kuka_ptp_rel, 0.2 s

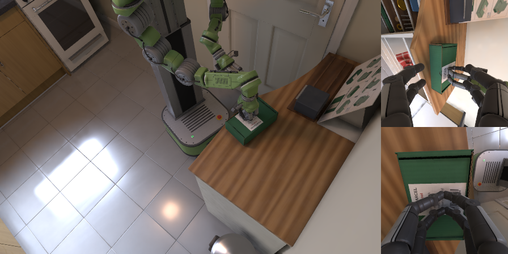R joints -24 21 31 59 57 -144 -101, 550 11 877, 1 0 -100, -100 -2 -1, 0, tips 19 -6 145, 18 3 145, -18 5 145, -18 -4 145. L joints -46 -51 41 121 115 84 23, 407 76 938, 83 2 -56, 56 2 83, 80, tips 19 48 146, 18 -48 147, -18 -47 147, -18 48 146. Torso joints 697. Base. Camera 1038 -482 1962, -48 19 -85, 58 80 -14

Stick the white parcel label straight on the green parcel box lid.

R: PTP_REL {A1 0.02, A2 0.46, A3 -0.88, A4 -0.15, A5 -0.79, A6 1.07, A7 -0.82}
L: PTP_REL {A1 0.25, A2 0.13, A3 0.01, A4 -0.12, A5 0.25, A6 -0.12, A7 -0.17}
L: GRIP(80.3)
